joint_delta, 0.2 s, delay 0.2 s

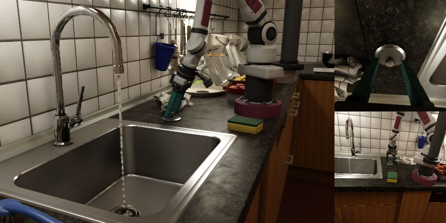R joints -7 34 135 -102 21 145, 334 -32 887, 25 -28 -93, 74 67 0, 46. Camera 721 973 1164, -34 -91 -25, -94 35 0

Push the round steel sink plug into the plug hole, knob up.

R501508500472500528500
